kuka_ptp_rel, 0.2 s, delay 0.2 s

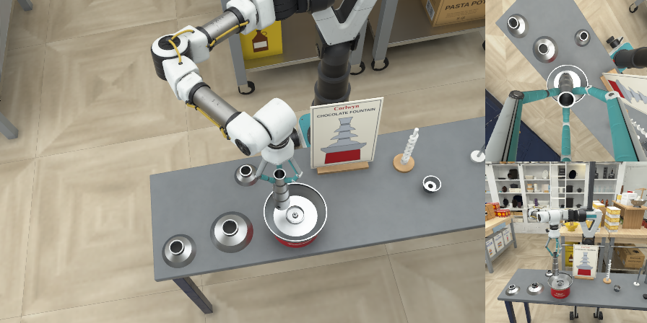R joints 112 63 -103 93 -81 96 103, 505 -333 342, -1 -1 -100, -29 96 0, 28, tips 0 -20 198, 19 10 199, -17 10 198. Torso joints 420. Base. Camera 1087 -430 1519, -49 1 -87, 21 97 -11

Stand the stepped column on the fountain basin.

PTP_REL {A1 -1.62, A2 -0.22, A3 -0.31, A4 0.16, A5 -0.82, A6 -1.76, A7 0.32}
GRIP(13.4)
